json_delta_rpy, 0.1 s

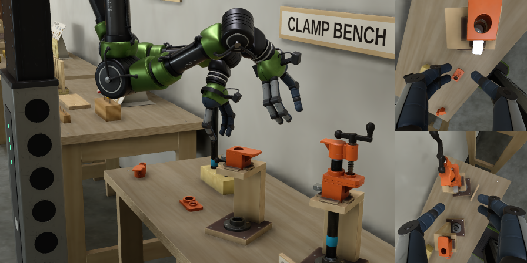R 407 -495 415, 33 -27 -91, -84 -52 -15, 61, tips 0 -40 146, 12 38 147, -12 38 147. L 390 -151 276, 13 0 -99, -89 -43 -11, 36, tips 0 27 146, 12 -26 147, -12 -26 146. Base. Camera -356 -1674 736, 39 88 -26, 91 -41 0

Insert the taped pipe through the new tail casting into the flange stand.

{"right": {"grip": 0.49}, "left": {"position": {"x": 3.1, "y": 7.3, "z": -0.9}, "rotation": {"roll": 0.4, "pitch": -2.6, "yaw": -2.8}, "grip": 0.28}}
